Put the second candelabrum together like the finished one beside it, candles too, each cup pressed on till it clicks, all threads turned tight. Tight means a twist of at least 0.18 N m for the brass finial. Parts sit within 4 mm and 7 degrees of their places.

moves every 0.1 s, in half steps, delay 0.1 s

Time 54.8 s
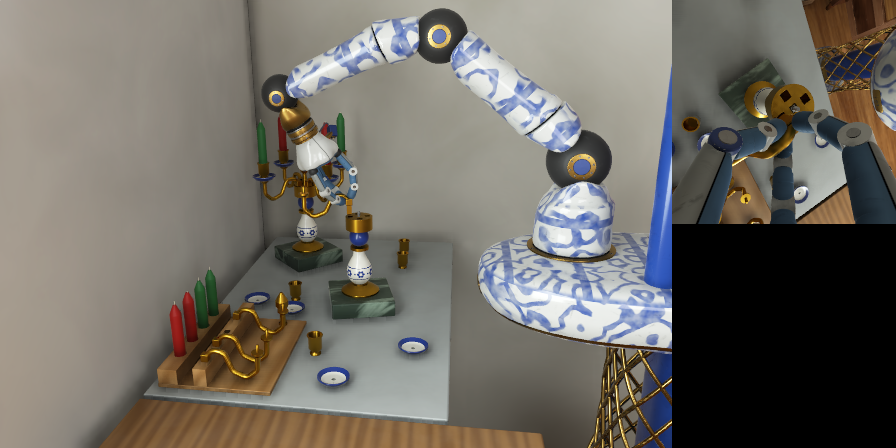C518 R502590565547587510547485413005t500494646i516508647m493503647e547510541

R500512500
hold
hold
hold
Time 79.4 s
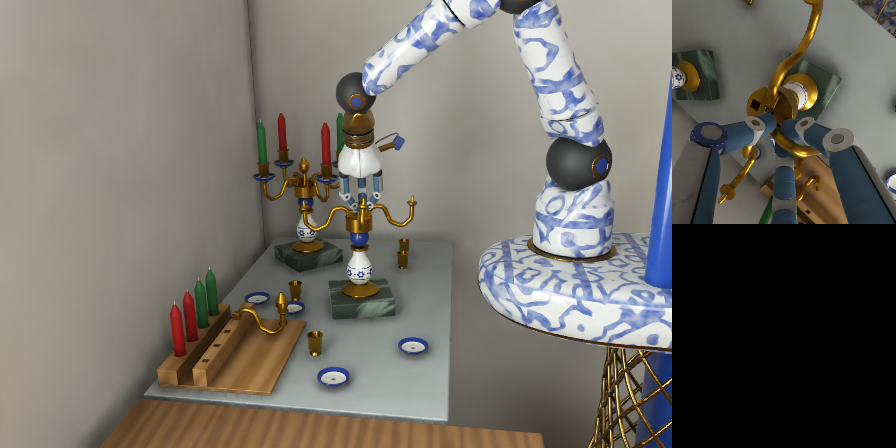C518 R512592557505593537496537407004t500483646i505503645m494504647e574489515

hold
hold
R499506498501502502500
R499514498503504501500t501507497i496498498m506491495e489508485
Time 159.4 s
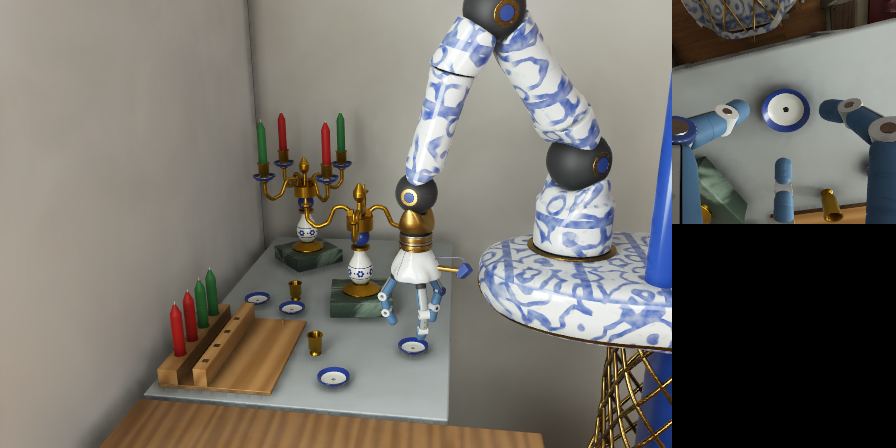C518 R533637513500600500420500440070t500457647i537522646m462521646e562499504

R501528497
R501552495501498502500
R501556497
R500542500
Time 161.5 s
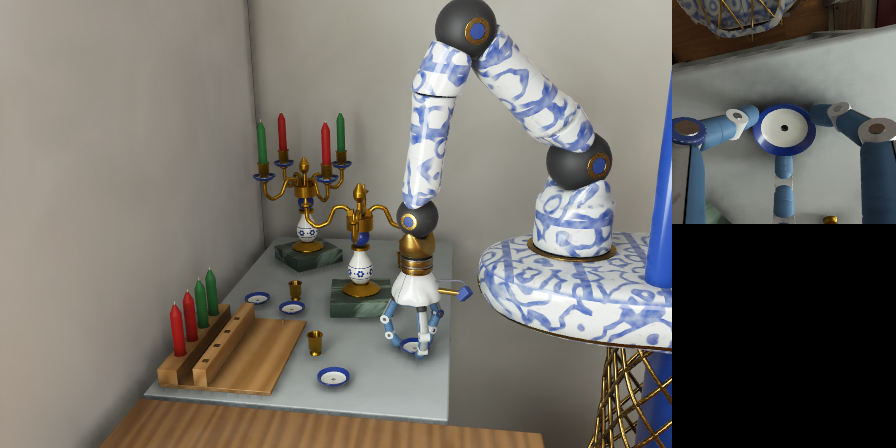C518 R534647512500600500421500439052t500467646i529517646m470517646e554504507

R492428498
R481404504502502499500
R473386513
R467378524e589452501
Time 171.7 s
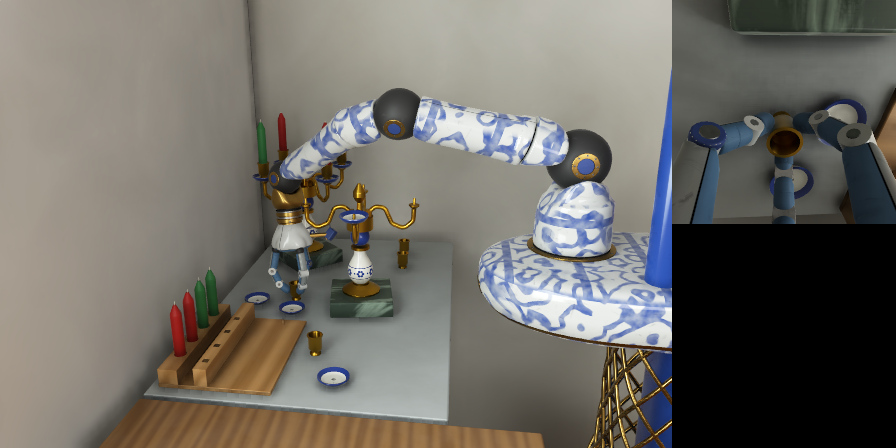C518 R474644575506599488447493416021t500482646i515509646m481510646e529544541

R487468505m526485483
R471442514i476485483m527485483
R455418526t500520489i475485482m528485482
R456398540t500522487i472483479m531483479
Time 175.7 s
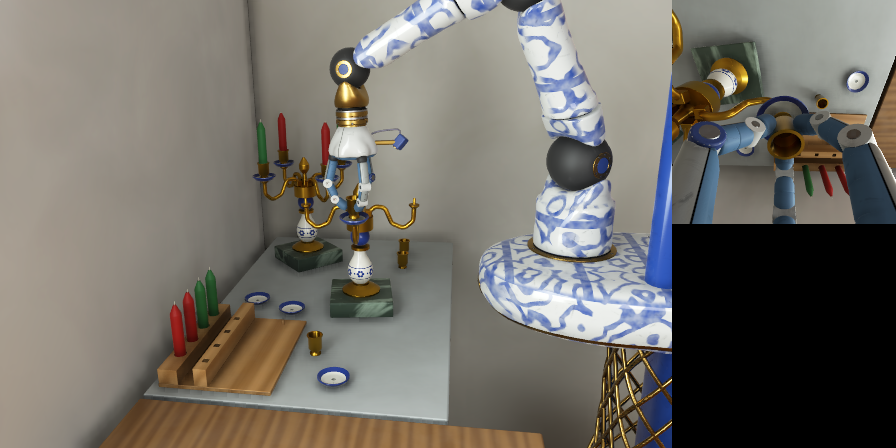C518 R507585536502600497439499421020t500484645i514510646m483511645e576488515

R501520502t499527483i464478469m537479470
Rt500528482i464478468m536478470
R500502500
R502496499
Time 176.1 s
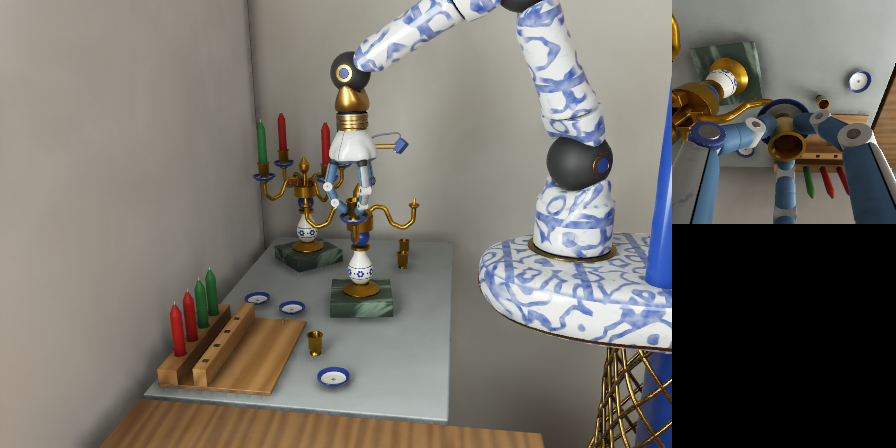C518 R507586537502600497438499421020t500484645i515509646m483512645e576488515

R502496499
hold
hold
R500494500498500501500
R499492503494500501500
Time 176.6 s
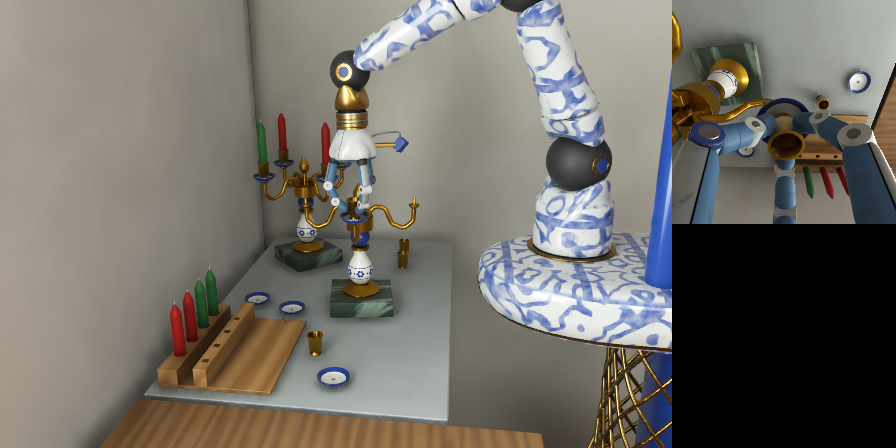C518 R507586537502600497439499421020t500484645i515509646m483511645e577488516

R500490504491500501500
R500490504491500501500
hold
hold
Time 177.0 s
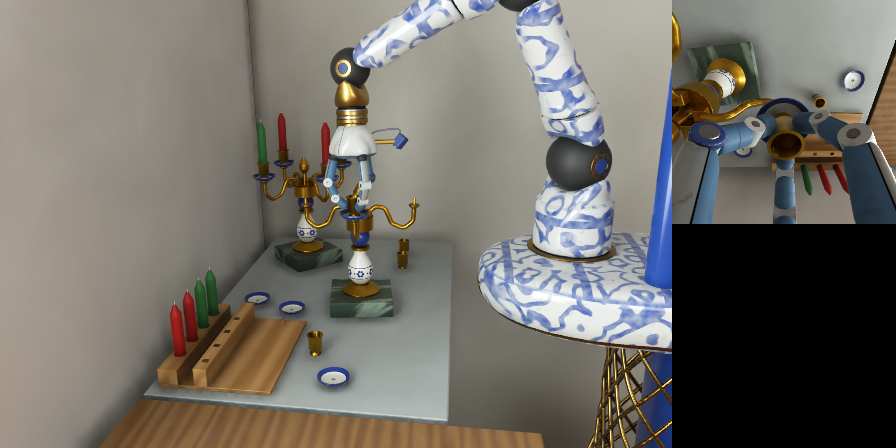C518 R507584537501600492439494421020t500484645i515509646m483511645e576488517

hold
R500504496506500499500t500515492i479488487m521488488
R499508491511500498500t500500501i499500500m501500500
R499506491509500499500t500499500i501500500m499500500
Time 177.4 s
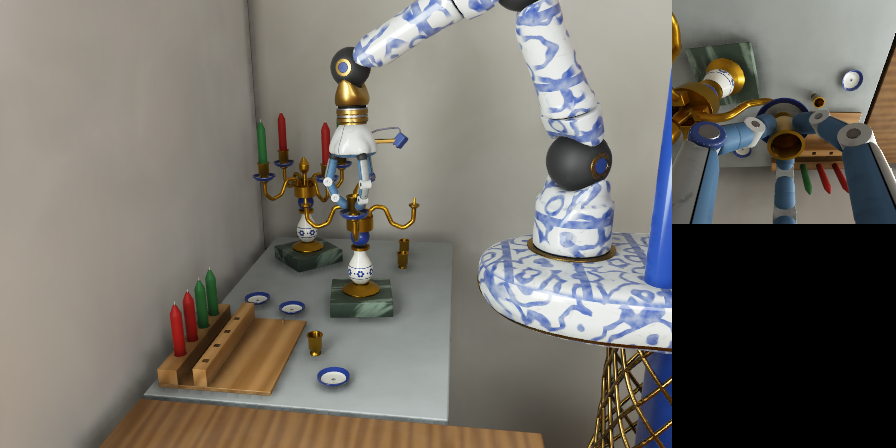C518 R507585537502600494439497421021t500483645i515509646m483511646e576488516

R501496497t500499500i501501500m499501500
R501472502496500500500t500499499i501501499m499501499
R499448503491500501500t500499499i501501499m499501499
R494438501491500501500t500491500i509505500m493504500
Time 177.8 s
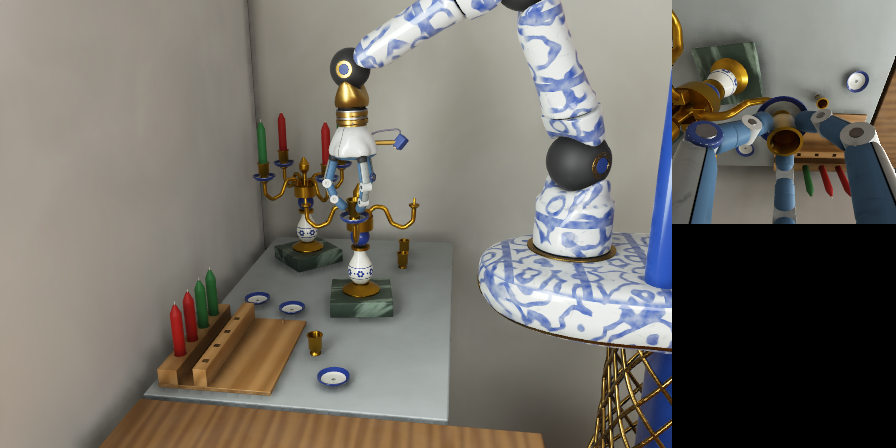C518 R507582536502600495439497421027t500480646i518510647m480513646e578487517

R480446498t500484501i514508500m487507501e499500498
R448478491t500481501i517510500m484508501e459518482
R418512490500498500500t500486500i513508500e423538475
R401552497503498501500t500492500
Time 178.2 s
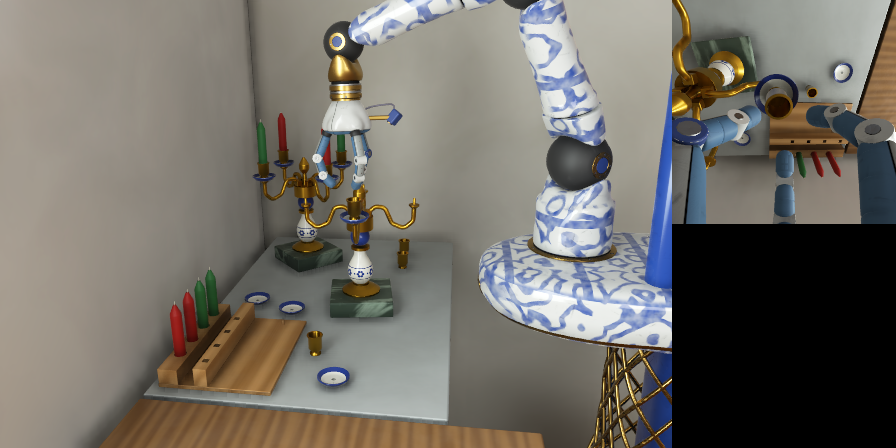C518 R500574535502600492439495421059t500462646i532518647m467519647e571490515

R401578509504498502500
R411596522504496502500
R420606530504496502500
R434612538505498504500
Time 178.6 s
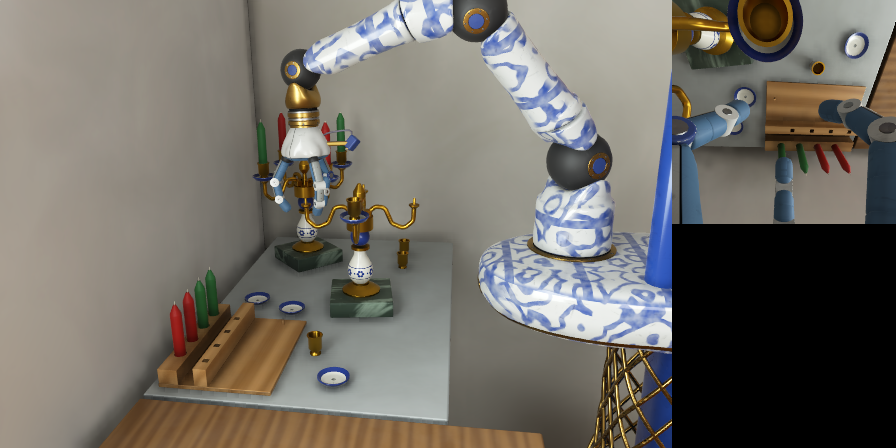C518 R481590538502600495441497420069t500457646i537522647m463521647e550505515

R445616544505498504500e430578515
R457618553505496504500e438578520
R469620558505496504500
R488618563505498504500
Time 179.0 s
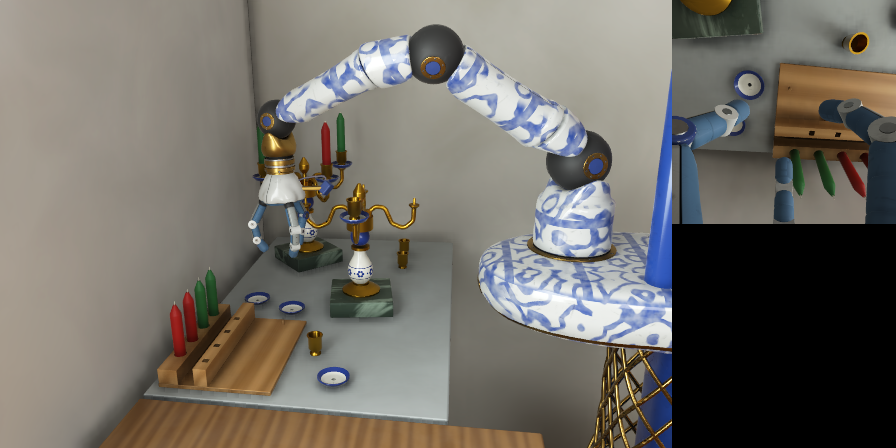C518 R470614547502600498443499418069t500457646i537522647m463521647e537522519

R507612563504498502500
R520590551504498502500
R526564533
R521532516
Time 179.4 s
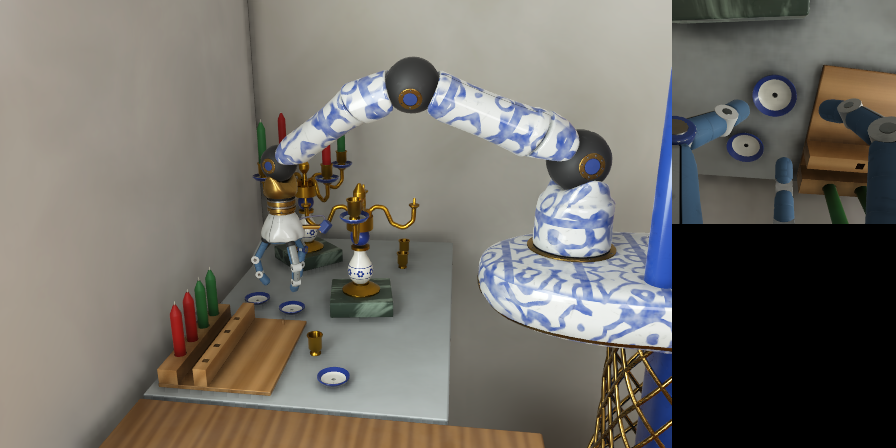C518 R472635558501600500444500417069t500457646i537522647m463521647e532530525

hold
hold
hold
R502528499
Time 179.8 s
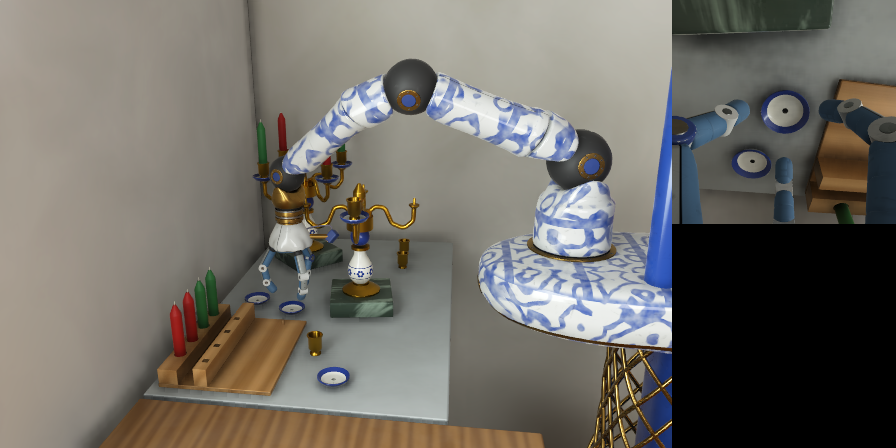C518 R473637560500600500444500417069t500457646i537522647m463521647e532530526

R502556499e485536497
R500560500
R499542498
R502522499
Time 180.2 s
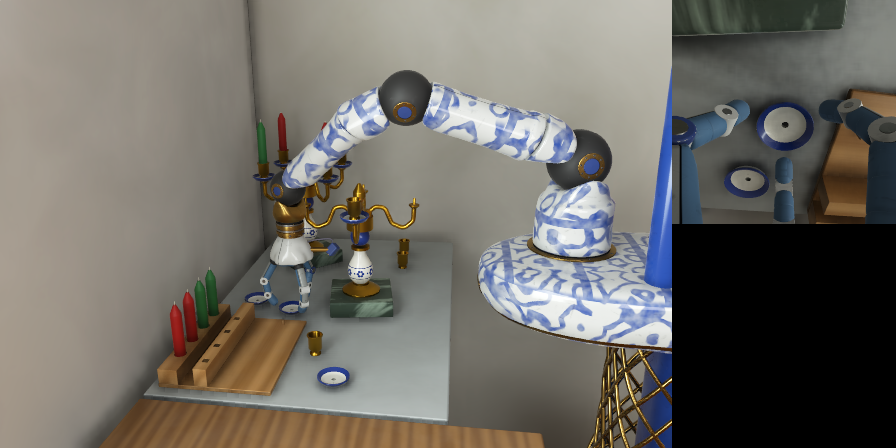C518 R473647559500600500444500417069t500457646i537522647m463521647e530537526

hold
hold
hold
R500500500t500505500i496497500m504498500
R500496500
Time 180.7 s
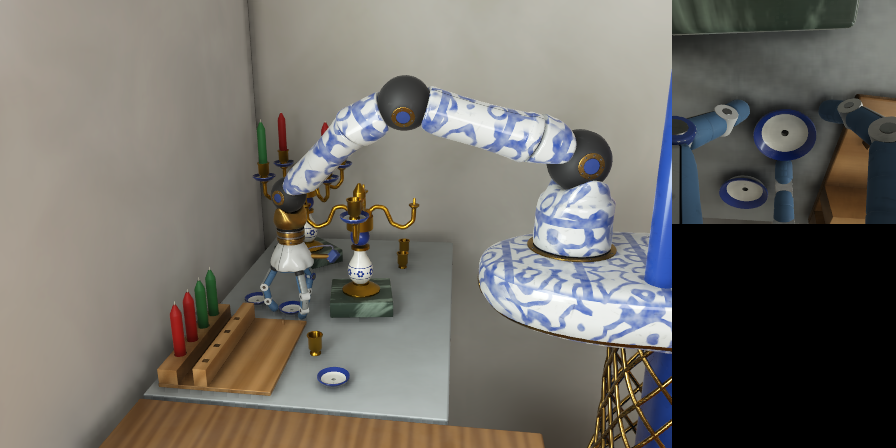C518 R474649559500600500444500417069t500457646i537522646m463521646e530537526

Rt500505500m504498500
Rt500505500i496498500m504498500
Rt500505500i496498500m504498500
Rt500505500i496498500m504498500
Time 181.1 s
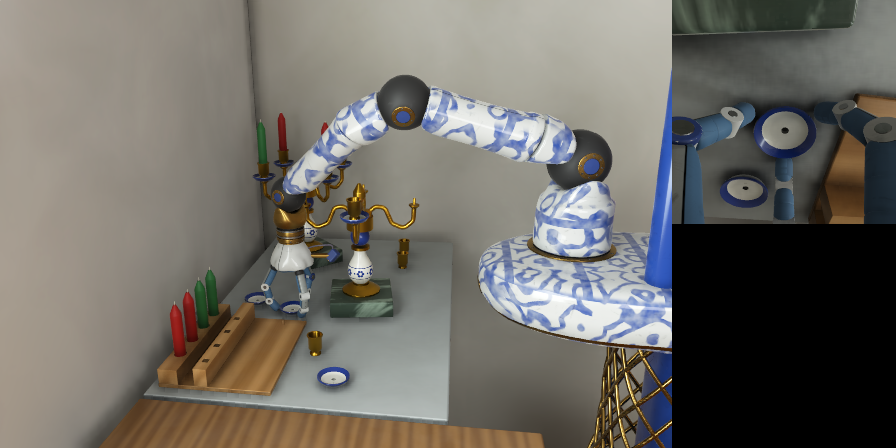C518 R474648559500600500444500417058t500464646i532519646m467519647e530537526

Rt500505500i496498500m504498500
Rt500501500i499499500m501499500
Rt500504498i494496498m506496498
Rt500508497i489494496m511493496
Rt500510497i487493496m513492496
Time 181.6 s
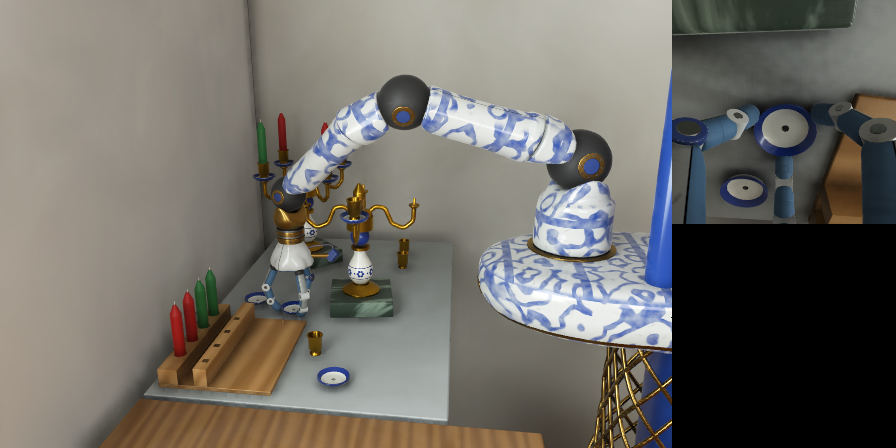C518 R474648559500600500444500417052t500467646i530517646m469518646e530537526

R498496501
R490478499500498500500m512493496
R479458496
R457432490
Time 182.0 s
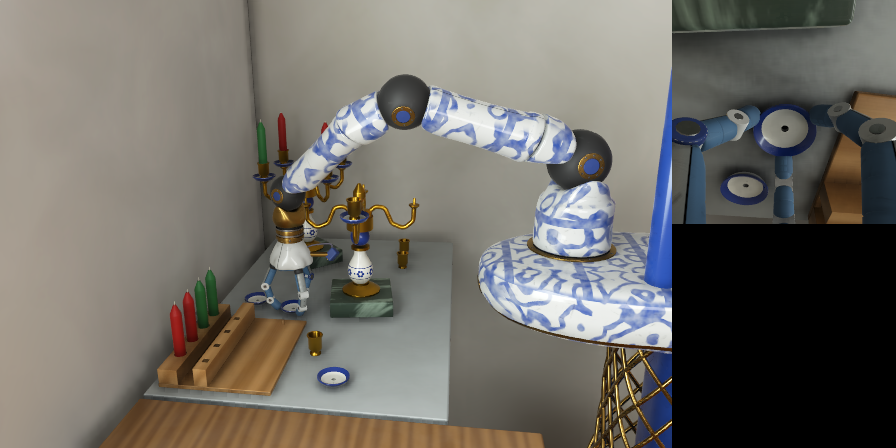C518 R472645559500600500445500417051t500468646i529517646m470517646e530535526

R439412487
R436396486498500501500
R444386487
R462374490e504486507
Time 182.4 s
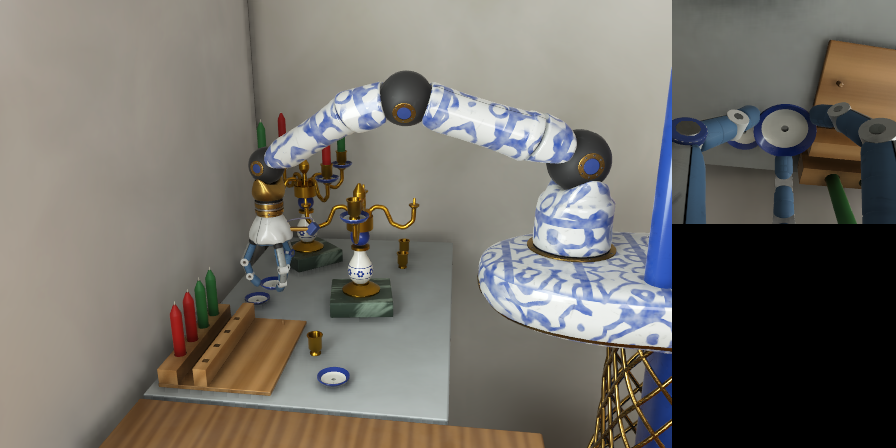C518 R460626557500600500445500417051t500468646i529517646m470517646e531534527

R484368496498500501500
R511370503
R536376514497500499500
R562388524497500499500
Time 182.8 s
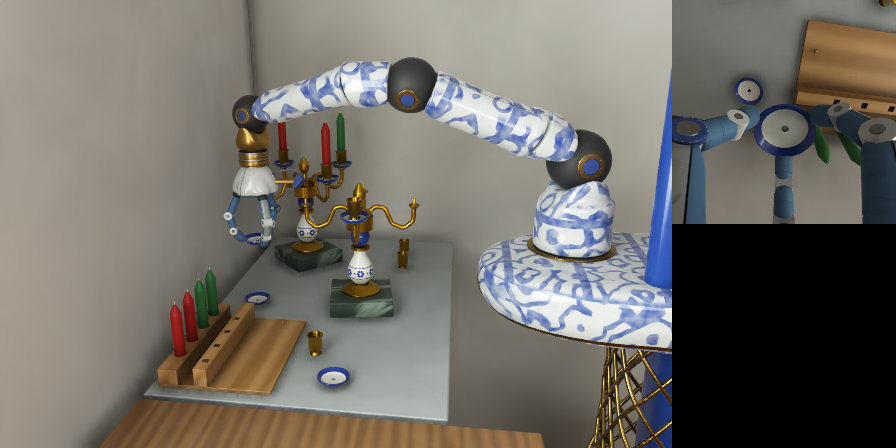C518 R459600556499600499445499417051t500468646i529517646m470517646e536523527

R582400533
R596414541e569414495
R602428547499500498500e571424498
R606442554i489492496m513494496e571430507
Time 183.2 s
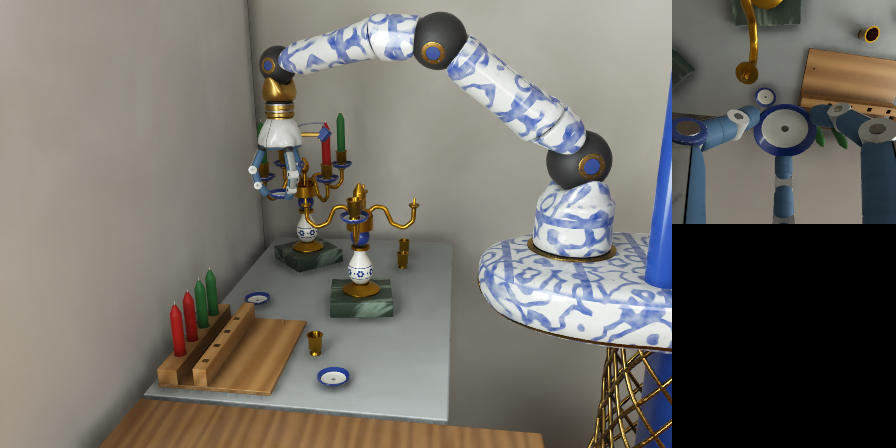C518 R476580563498600498445498417051t500468646i529517646m470517646e550505527

R610450561497500499500e570438513
R612460569
R611470574
R604482583
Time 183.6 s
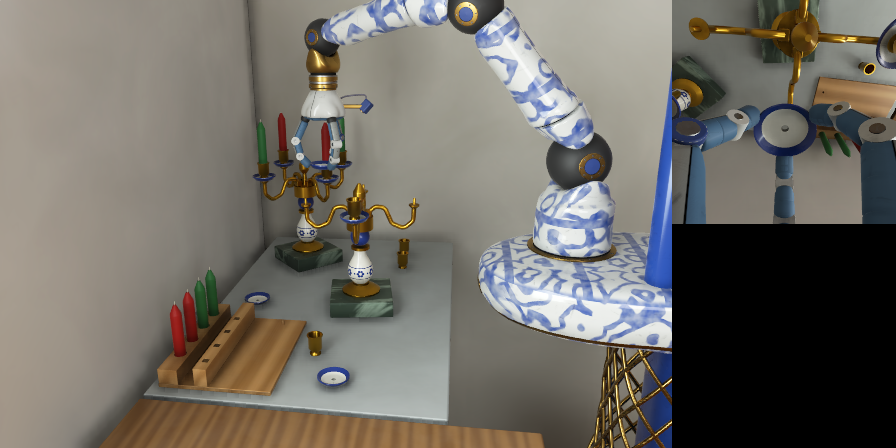C518 R498570576498600497444496417051t500468646i530516646m470518646e565493530

R593492587498498497500
R566506577
R539516558i488494496m511493496
R516514532
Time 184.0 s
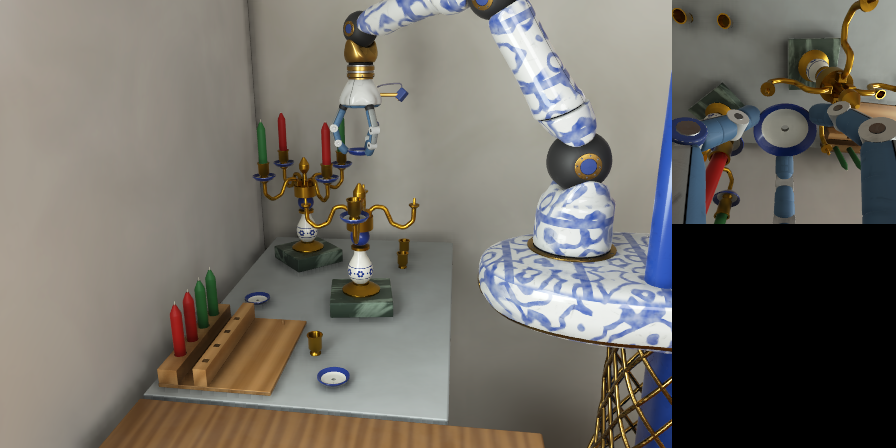C518 R515569592499600495445495417051t500468646i530516646m470518646e569491536

hold
hold
hold
R493524500502502499500
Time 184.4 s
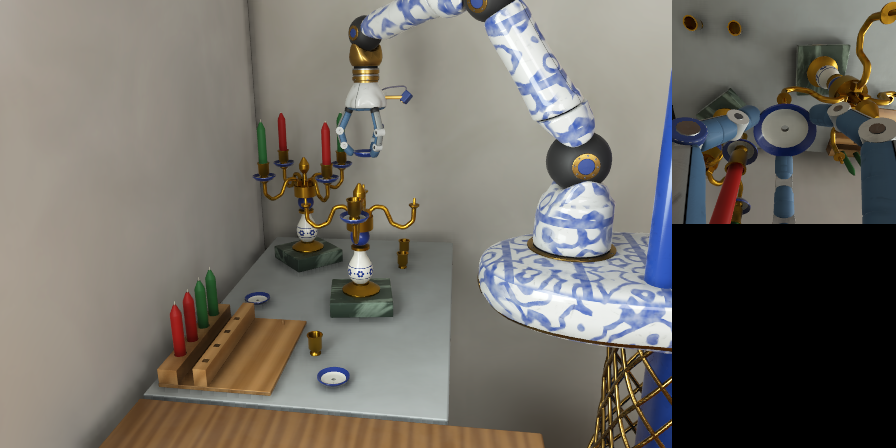C518 R516570595499600495445496417051t500468646i529517646m470517646e569492537

R488546500501500497500
R490556499500500496500
R497552499e477514497
R501540497
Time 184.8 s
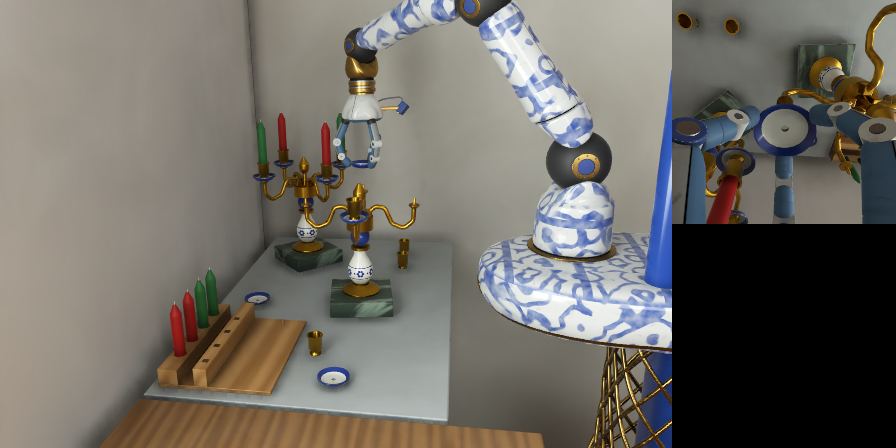C518 R515579595502600495445497417051t500468646i529517646m470517646e564495537

R501528497
R502520499
R500514500
R500510500
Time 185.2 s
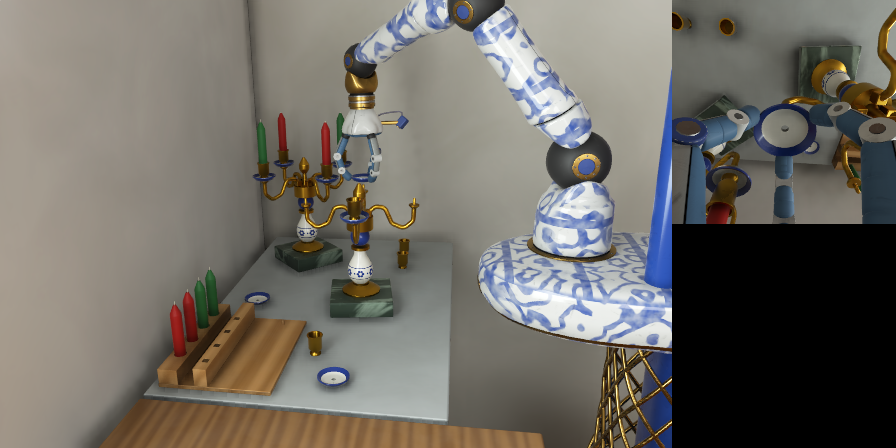C518 R515585594502600495445497417051t500468646i529517646m470517646e562496537

R500510500
hold
hold
hold
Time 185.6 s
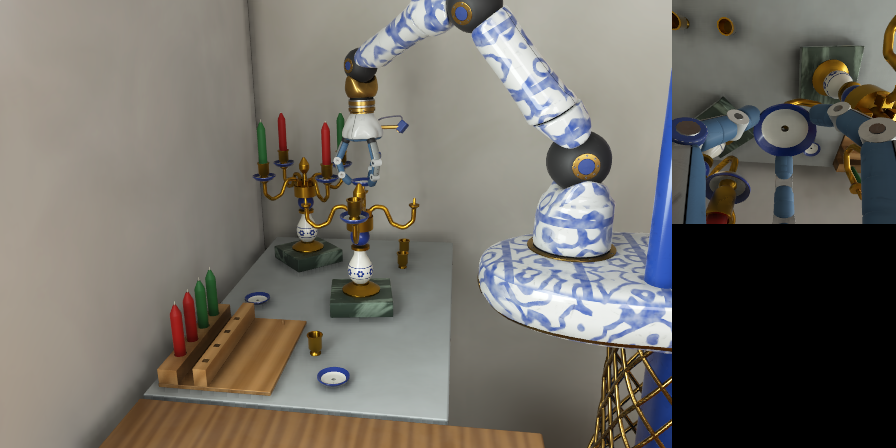C518 R515587594502600496445497417051t500468646i529517646m470517646e562496538

R502506499499500503500
R503514501498500504500
R501514502
R500510500498500501500
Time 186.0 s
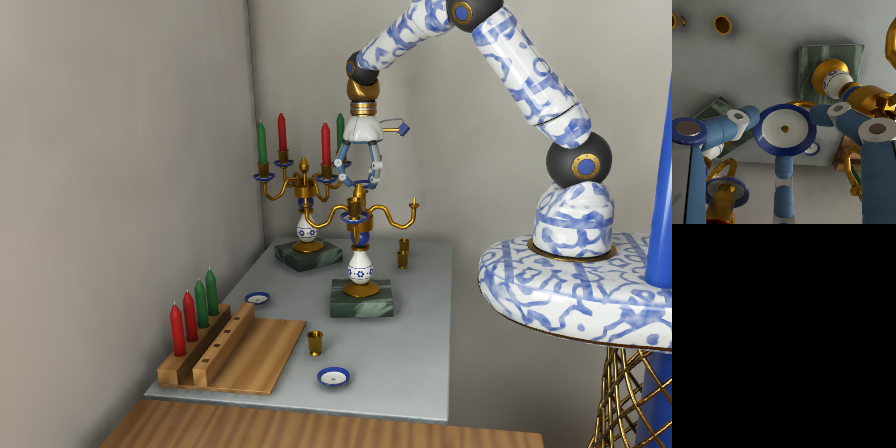C518 R515589595500600494445495417051t500468646i529517646m470517646e562496538

R500506500
hold
hold
hold
R500498500t500504499i494497499m506497499
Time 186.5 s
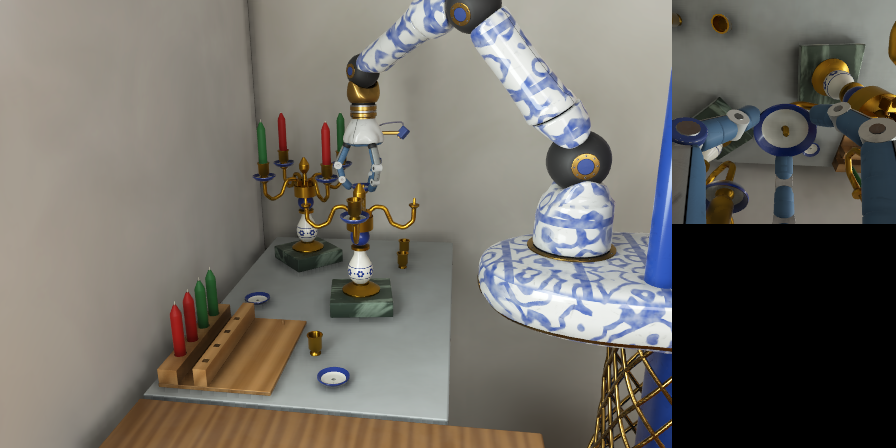C518 R515590594500600494445495417052t500468646i530517646m470518646e562496539

Rt500499500i499500500m501500500
R500498500i501500500m499500500
R500494500t500499500i501501500m499501500
R501474502t500498500i502501500m498501500
R501448502t500497500i502501500m498501500
R499420498500506500500t500492500i506503500m494503500
